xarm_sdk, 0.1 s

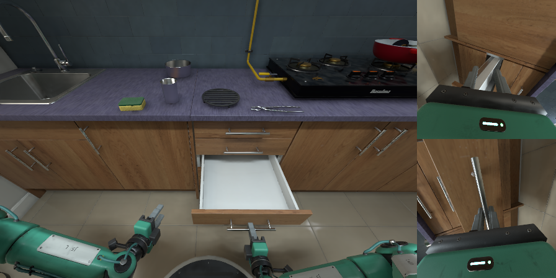R 344 -176 466, 94 0 -34, -34 0 -94, 12. L 377 193 542, 89 -21 -40, 40 -5 91, 40. Base. Head 0 42. Camera 136 0 1156, 74 0 -67, 0 -100 0
right.set_servo_cartesian([344.1, -175.9, 466.2, -109.6, -0.1, -90.2])
right.set_gripper_position(91)
left.set_servo_cartesian([376.8, 193.4, 541.8, 113.7, 2.1, 77.9])
left.set_gripper_position(306)
base.move(0.0, 0.0, 0.0)
head.move(0.0, 42.0)

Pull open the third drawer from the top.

right.set_servo_cartesian([341.1, -175.8, 466.5, -109.7, -0.4, -90.1])
right.set_gripper_position(1)
left.set_servo_cartesian([376.9, 193.5, 541.7, 113.8, 2.1, 78.1])
base.move(-0.1, 0.0, 0.0)
